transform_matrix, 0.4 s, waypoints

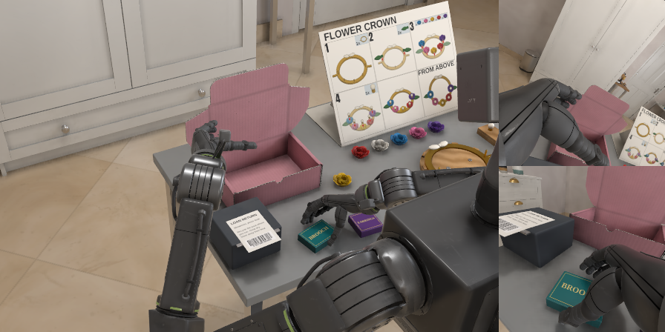R 446 4 29, -6 56 -83, 97 22 8, 66, tips 13 1 105, 18 79 106, 3 80 105, -10 80 102, -24 82 89. L 504 184 309, 32 -90 -28, -94 -34 3, 81, tips 13 10 103, 18 -89 104, 3 -89 105, -11 -90 102, -24 -88 86. Base. Camera -352 608 1007, 68 -37 -63, -47 -88 1
right matrix: -0.228 0.972 -0.055 0.446 0.800 0.219 0.558 0.004 0.554 0.083 -0.828 0.029; gripper: 0.066; thumb: 0.013 0.001 0.105; index: 0.018 0.079 0.106; middle: 0.003 0.080 0.105; ring: -0.010 0.080 0.102; little: -0.024 0.082 0.089
left matrix: 0.123 -0.939 0.322 0.504 -0.254 -0.343 -0.904 0.184 0.959 0.029 -0.280 0.309; gripper: 0.081; thumb: 0.013 0.010 0.103; index: 0.018 -0.089 0.104; middle: 0.003 -0.089 0.105; ring: -0.011 -0.090 0.102; little: -0.024 -0.088 0.086
base: 0.000 0.000 0.000

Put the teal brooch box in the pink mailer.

right matrix: -0.227 0.972 -0.053 0.446 0.801 0.218 0.558 0.006 0.554 0.084 -0.828 0.020; gripper: 0.065; thumb: 0.013 0.000 0.105; middle: 0.003 0.079 0.105; little: -0.024 0.080 0.090
left matrix: 0.121 -0.939 0.322 0.504 -0.254 -0.343 -0.905 0.184 0.960 0.028 -0.280 0.309
